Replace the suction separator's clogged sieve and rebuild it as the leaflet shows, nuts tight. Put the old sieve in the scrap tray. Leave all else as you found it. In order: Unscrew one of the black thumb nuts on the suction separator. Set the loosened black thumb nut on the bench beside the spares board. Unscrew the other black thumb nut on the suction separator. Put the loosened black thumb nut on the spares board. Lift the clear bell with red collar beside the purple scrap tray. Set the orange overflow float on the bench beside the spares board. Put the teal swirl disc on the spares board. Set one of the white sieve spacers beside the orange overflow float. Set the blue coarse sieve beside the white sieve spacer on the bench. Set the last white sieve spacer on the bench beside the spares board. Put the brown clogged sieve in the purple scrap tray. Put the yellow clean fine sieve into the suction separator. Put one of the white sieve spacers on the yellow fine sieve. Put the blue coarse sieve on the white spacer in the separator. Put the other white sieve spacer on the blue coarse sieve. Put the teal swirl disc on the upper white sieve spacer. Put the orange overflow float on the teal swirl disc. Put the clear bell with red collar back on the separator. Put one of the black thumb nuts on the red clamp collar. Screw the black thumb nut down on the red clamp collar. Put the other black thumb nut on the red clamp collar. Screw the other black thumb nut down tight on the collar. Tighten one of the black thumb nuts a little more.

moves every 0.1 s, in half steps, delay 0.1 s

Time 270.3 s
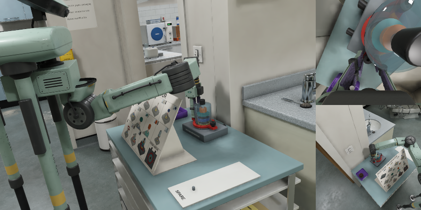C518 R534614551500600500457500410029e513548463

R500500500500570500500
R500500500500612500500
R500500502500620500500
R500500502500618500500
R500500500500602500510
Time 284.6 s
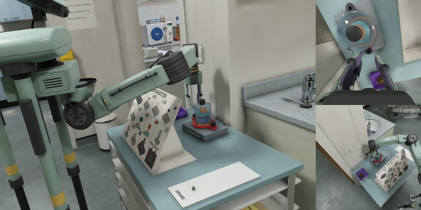C518 R534597551500600501400500493035e510539464

R522412474498562500500e491480494
R531438457500584502500
R537458446500596500500e486476469
R537470438500600500500e493494462
R534484435500600500500e493496456
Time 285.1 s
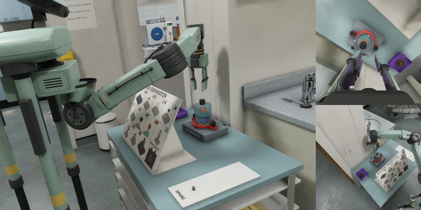C518 R542578541500600500419500558035e507532460

R532496433500600500500e487488454
R526508434500596500500e493506454
R523522435500594502500e495516452
R517552446500592502500e495514456
R509576465498582500500e497516465
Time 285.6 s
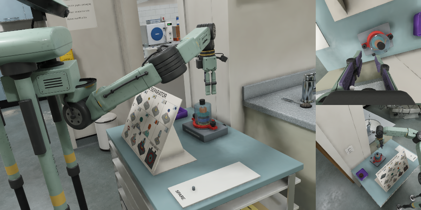C518 R549580524500600501497499600035e504533447

R503590484498548500500
R503594495500518500500
R500576500
R500550500
R500524500
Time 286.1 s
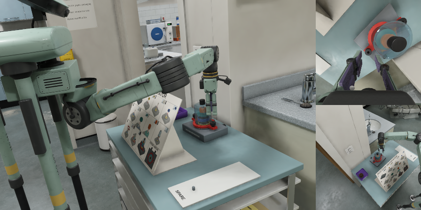C518 R550603520500600500527500596035e506541441

R500508500
hold
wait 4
R500512500500496500500
R500524500500490500500
R500536500500486500500
